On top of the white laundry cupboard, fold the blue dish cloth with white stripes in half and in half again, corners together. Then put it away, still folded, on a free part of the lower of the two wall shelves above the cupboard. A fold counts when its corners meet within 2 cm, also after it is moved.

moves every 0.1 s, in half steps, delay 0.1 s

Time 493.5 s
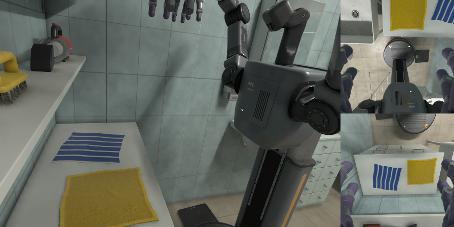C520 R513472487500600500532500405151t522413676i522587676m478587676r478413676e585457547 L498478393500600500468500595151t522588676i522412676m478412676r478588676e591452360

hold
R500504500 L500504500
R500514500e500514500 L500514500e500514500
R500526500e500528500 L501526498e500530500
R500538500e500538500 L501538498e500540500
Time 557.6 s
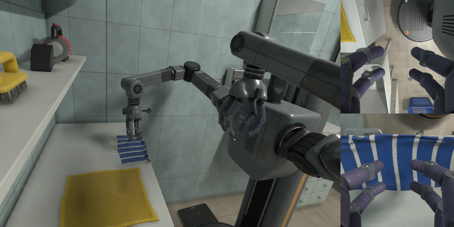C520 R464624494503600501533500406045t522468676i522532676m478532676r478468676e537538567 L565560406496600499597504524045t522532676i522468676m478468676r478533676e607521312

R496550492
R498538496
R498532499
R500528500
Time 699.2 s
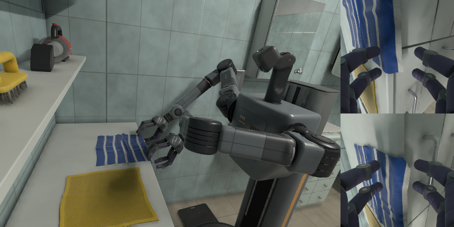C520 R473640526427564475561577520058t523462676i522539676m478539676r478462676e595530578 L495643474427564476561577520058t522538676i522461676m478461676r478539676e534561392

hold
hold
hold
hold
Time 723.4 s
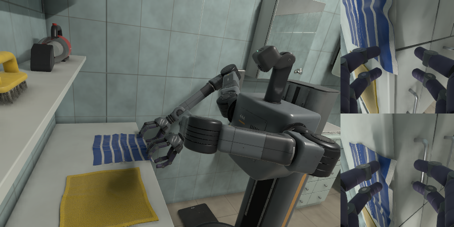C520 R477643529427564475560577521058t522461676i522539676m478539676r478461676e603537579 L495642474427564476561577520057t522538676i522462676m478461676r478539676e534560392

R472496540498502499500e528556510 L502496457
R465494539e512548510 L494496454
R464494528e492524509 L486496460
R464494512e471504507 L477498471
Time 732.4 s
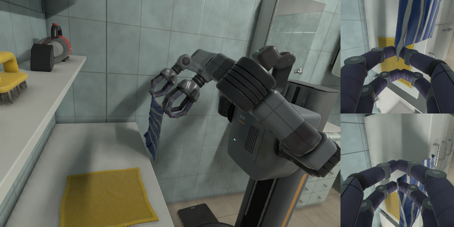C520 R482572542437575479571566524000t522494676i522506677m478508678r478491678e622555577 L507572466438576479572566524000t522507677i522489677m478501673r478514673e550516374

R475518490503500490500 L476520491503500490500
R462534487503500490500m500460475r500540475 L463534488504500493500
R452526486502500491500 L453524485502500491500
R447508482504500493500 L447508482502500491500
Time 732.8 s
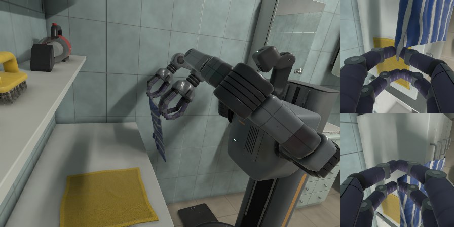C520 R477575540444581481576559525000t522494676i522506677m478508678r478491678e614551580 L501575465444581481576559526000t522507677i522489677m478501673r478514673e548519372

R444500480504500493500e422470513 L444500480504500493500
R443498478504500493500 L443498478504500493500
R441498480504500493500 L441500480504500493500
R443498481504500493500 L441500480504500493500
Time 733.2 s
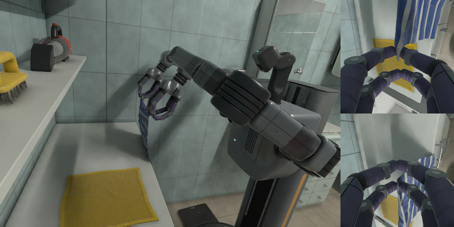C520 R466575536449584483580554527000t522494676i522506677m478508678r478491678e597546583 L491575461449584483580554527000t522507677i522489677m478501673r478514673e546523369

R443498481502500494500 L443498481504500493500
R447498482502502494500 L447498482504500493500
R468498489 L468500489
R491500495501500498500
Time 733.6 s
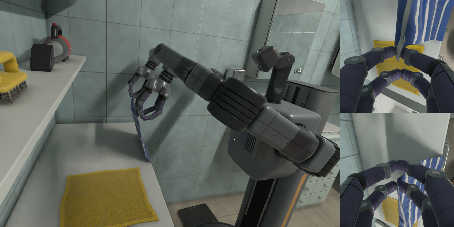C520 R452575532454588484583548528000t522494676i522506677m478508678r478491678e577547584 L477575457455588485583547529000t522507677i522489677m478501673r478514673e545527368

hold
hold
L501498498
R498500499
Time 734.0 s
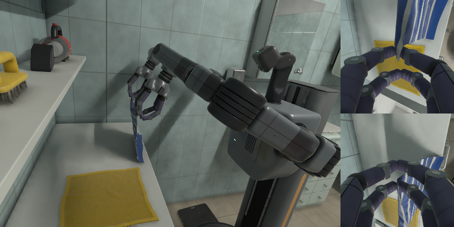C520 R453575532454588485583548528000t522494676i522506677m478508678r478491678e575548584 L477575457454588485583548528000t522507677i522489677m478501673r478514673e545527368

R498500499 L497500497
R498498499 L500498497
hold
hold
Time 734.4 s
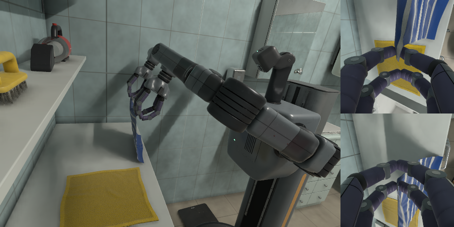C520 R452575532454588485583548528000t522494676i522506677m478508678r478491678e575548584 L477575456455588485583548528000t522507677i522489677m478501673r478514673e545527368

R500500500
L500500500
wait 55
R498500499
R485500493 L494500498
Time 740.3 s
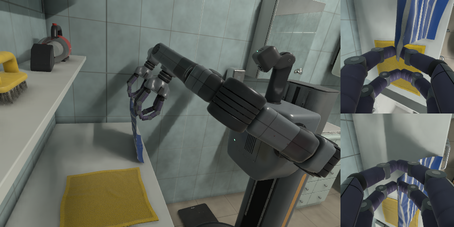C520 R452575532454588485583548528000t522494676i522506677m478508678r478491678e574548584 L477575456454588485583548528000t522507677i522489677m478501673r478514673e545527368

R471500489 L488500495498502499500
R462506487 L479506493
R460514485501500498500 L474514491500500497500
R462526487503500497500 L468526489501500496500
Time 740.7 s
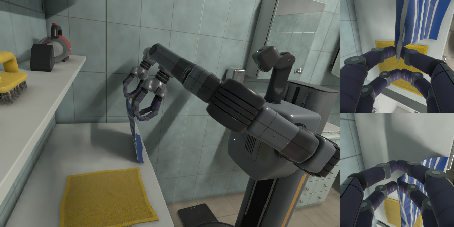C520 R445576529455588485583548528000t522494676i522506677m478508678r478491678e567551583 L473576455455588485584547527000t522507677i522489677m478501673r478514673e544528368

R465536486503500497500 L465538486501500496500
R466542488501502496500 L460544485504500495500
R466542488502502494500 L462542487504500495500
R466542488502500494500 L462542487502500494500
